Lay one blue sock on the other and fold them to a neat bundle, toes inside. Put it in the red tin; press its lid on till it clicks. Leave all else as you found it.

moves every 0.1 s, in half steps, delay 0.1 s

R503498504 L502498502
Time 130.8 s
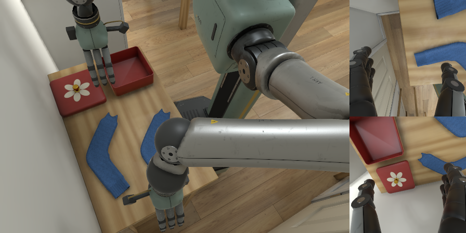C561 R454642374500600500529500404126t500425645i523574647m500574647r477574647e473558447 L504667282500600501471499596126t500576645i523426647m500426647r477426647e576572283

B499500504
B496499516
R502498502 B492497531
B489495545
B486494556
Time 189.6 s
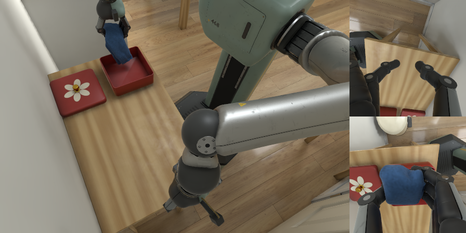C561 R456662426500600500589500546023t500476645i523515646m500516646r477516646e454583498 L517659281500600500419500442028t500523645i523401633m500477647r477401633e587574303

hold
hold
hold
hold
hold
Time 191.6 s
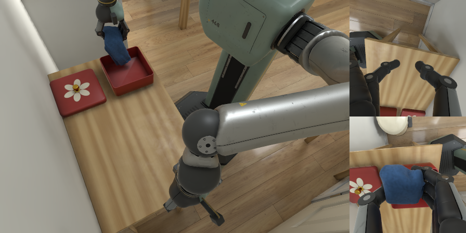C561 R454666425500600500589500546023t500476645i523515646m500516646r477516646e452584497 L517659281500600500419500442028t500523645i523401633m500477647r477401633e587574303

R522536467
R526534466
R528534466e487490451
R528534466e487492449
R528536468e487496447
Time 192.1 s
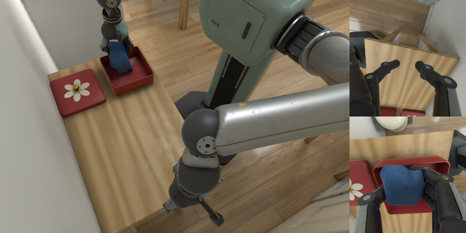C561 R459677416500600501589500546023t500476645i523515646m500516646r477516646e449583485 L517660281500600500419500442028t500523645i523401633m500477647r477401633e587574303

R528538470
R527536472e484518452
R523536475e480530458
R516536486
R509530495
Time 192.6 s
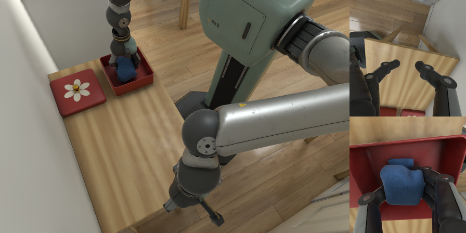C561 R466688408500600501589500546023t500476645i523515646m500516646r477516646e445585471 L517660281500600500419500442028t500523645i523401633m500477647r477401633e588574303

R506518499
hold
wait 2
Ri500501500r500501500
Rt500494501i500508502m500508502r500508502
Rt500483501i500521502m500521502r500522502
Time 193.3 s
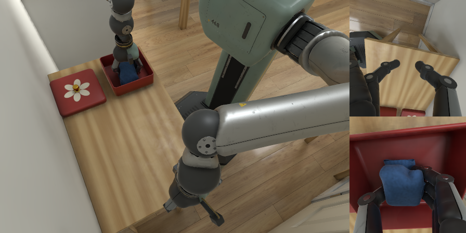C561 R467692407500600500589500546023t500476645i523515646m500516646r477515646e443588469 L517660281500600500419500442028t500523645i523401633m500477647r477401633e588574303

Rt500476500i500525501m500525501r500529500
Rt500479500i500529499m500524500r500527499
Rt500484499i500522498m500518498r500520498
Rt500493499r500508499
Ri500506499r500502500
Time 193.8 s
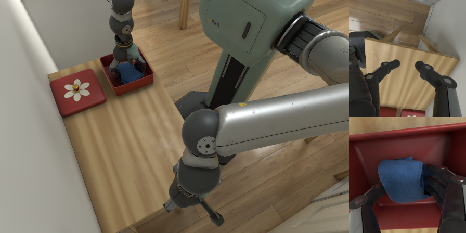C561 R467692407500600500589500546073t500453645i523545647m500544647r477546647e443588469 L517660281500600500419500442028t500523645i523401633m500477647r477401633e588574303

R502494502i500499500m500501500
R502476502
R502454500
R502438500m500499500
R500428502
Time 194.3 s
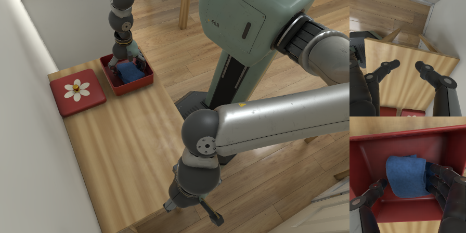C561 R467687407500600500589500546081t500451645i523549646m500549646r477548647e444586470 L517660281500600500419500442028t500523645i523401633m500477647r477401633e588574303

R495424511e519468534
R488422520500498500500e520472544
R487436522e515482540
R487456520500500498500e512492529
R493478511
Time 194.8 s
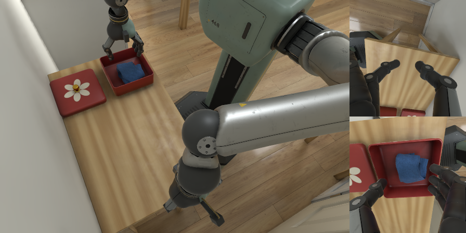C561 R465668410500600499588501547080t500450645i523548646m500548646r477548647e449579481 L517659281500600500419500442028t500523645i523401633m500477647r477401633e588574303

hold
hold
hold
R511524492t500499500i500501500m500501500r500501500
R518550483500500502500
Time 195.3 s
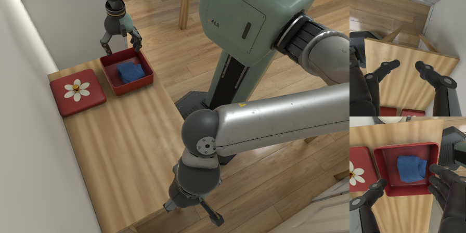C561 R464665412501600500588500547080t500450645i523548646m500548646r477548647e450578483 L517660281500600500419500442028t500523645i523401633m500477647r477401633e587574303

R517572480
R516584484
R511582492500502500500e480530458
R504570499e486526470
R502550502
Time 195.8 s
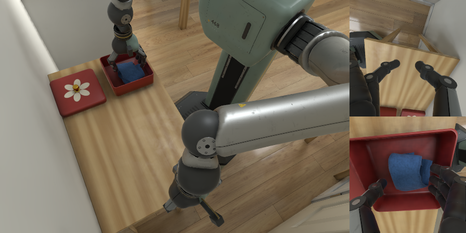C561 R467684407500600501589500547081t500450645i523549646m500549646r477549647e445584471 L517660281500600500419500442028t500523645i523401633m500477647r477401633e587574303

R502532502
R502514502
hold
hold
hold
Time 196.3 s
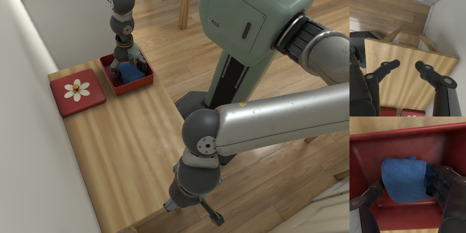C561 R468692408500600500589500546081t500450645i523549646m500549646r477549647e443588469 L517660281500600500419500442028t500523645i523401633m500477647r477401633e588574303

R500500500i500499500
hold
Rt500504500i500496500m500496500r500496500
Rt500507500i500493500m500492500r500493500
Rt500510500i500490500m500489500r500490500
Rt500510500i500488500m500488500r500488500
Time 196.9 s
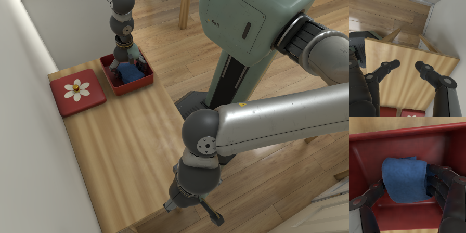C561 R468692407500600500589500546073t500454645i523545646m500544646r477545646e443588469 L517660281500600500419500442028t500523645i523401633m500477647r477401633e588574303

Ri500488500m500488500r500488500
Rt500507500i500488500m500489500r500488500
Rt500509500i500495500m500495500r500495500
R502502502t500505500i500496500m500495500r500495500
Rt500505500i500497500
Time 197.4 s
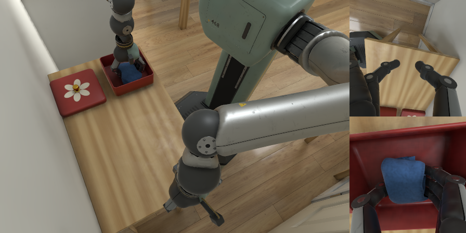C561 R468692407500600500589500546048t500465645i523531646m500531646r477531646e443588469 L517660281500600500419500442028t500523645i523401633m500477647r477401633e588574303

Rt500501500i500501500m500501500r500500501
Rt500510498i500496499m500496499r500496499
Rt500519495i500491498m500491498r500490498
Rt500526491i500486497m500486497r500486497
R500500502t500519494i500489498
Rt500508499i500493500m500493500r500493500
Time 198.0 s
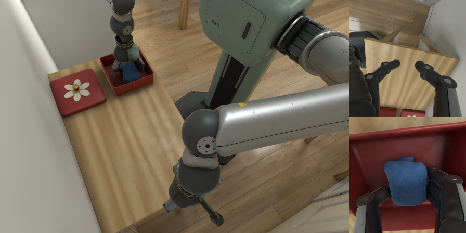C561 R468693407500600500589500546023t500481641i523522644m500522645r477522645e443588468 L517660281500600500419500442028t500523645i523401633m500477647r477401633e588574303

Rt500499503i500498501m500497501r500497501
R502500500t500496503m500498501r500499501
R502502500t500496503i500500502r500500501
Rt500496502m500499501
R500502502t500496502m500500501r500501501
Ri500501501
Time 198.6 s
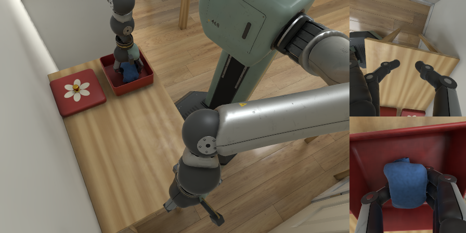C561 R468693407500600500589500546015t500483643i523517645m500516646r477516645e443588468 L517659281500600500419500442028t500523645i523401633m500477647r477401633e588574303

hold
Rt500498501
Rr500501501
Rm500501501
hold
R500500502
R502494502
R502492502t500497501i500504501m500503501r500504501
Rt500487501i500514501m500513501r500514501
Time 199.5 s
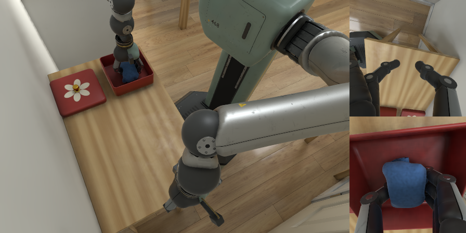C561 R468692407500600500589500546020t500480645i523517646m500517647r477517646e443588469 L517660281500600500419500442028t500523645i523401633m500477647r477401633e587574303

Rt500476501i500525501m500521501r500525501
Rt500474500i500525500m500521500r500525500
Ri500518499m500519499r500518499
hold
hold
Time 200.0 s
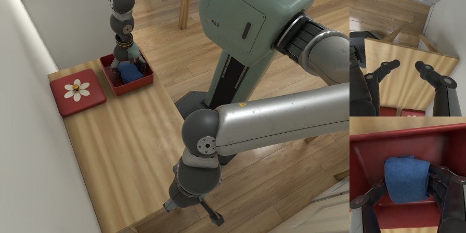C561 R468692408500600500589500546070t500455646i523545647m500542647r477545647e444588469 L517659281500600500419500442028t500523645i523401633m500477647r477401633e588574303

hold
R502486502
R502466502m500501500
R502448500
R502434502
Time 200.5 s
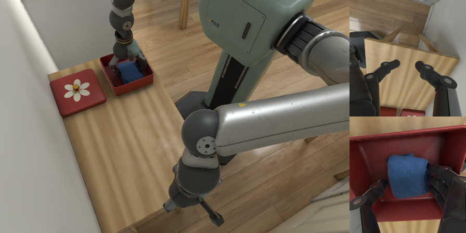C561 R468687408500600500589500546077t500452645i523547646m500546647r477547647e444586470 L517660281500600500419500442028t500523645i523401633m500477647r477401633e588574303

R497426506e518466526
R488422516e521468538
R485430520500498500500e517478540
R485448520e512490533
R488468514e507494519
